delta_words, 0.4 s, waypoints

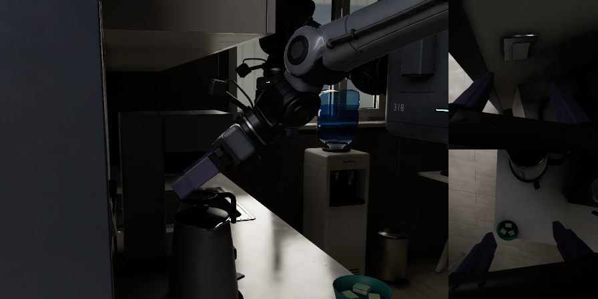R 118 99 951, -2 100 -8, -57 6 82, 94. L -59 149 664, -79 62 6, 9 0 100, 94. Camera 491, 0 15 99, 100 1 0

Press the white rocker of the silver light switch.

done
